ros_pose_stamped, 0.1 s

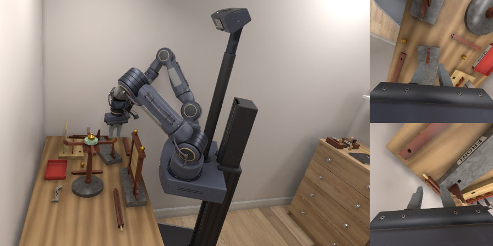R 498 -297 104, 34 -5 -94, 16 99 1, 38. L 439 -61 177, 1 0 -100, 76 65 0, 30. Base. Camera 169 1124 817, -6 -92 -39, -98 -2 20
right_pose: {position: {x: 0.4979, y: -0.2972, z: 0.1044}, orientation: {x: 0.081, y: 0.981, z: -0.011, w: 0.173}}
right_gripper: {position: 0.0380}
left_pose: {position: {x: 0.4389, y: -0.0615, z: 0.1767}, orientation: {x: 0.416, y: 0.910, z: 0.002, w: 0.002}}
left_gripper: {position: 0.0297}
base: {forward: 0.0000, left: 0.0000, turn_left: 0.000}

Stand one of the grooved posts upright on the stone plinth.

right_pose: {position: {x: 0.5143, y: -0.3016, z: 0.0925}, orientation: {x: -0.024, y: 0.983, z: -0.028, w: 0.182}}
left_pose: {position: {x: 0.4320, y: -0.0305, z: 0.2209}, orientation: {x: 0.418, y: 0.905, z: -0.020, w: 0.069}}
left_gripper: {position: 0.0337}
base: {forward: -0.0001, left: 0.0000, turn_left: 0.000}
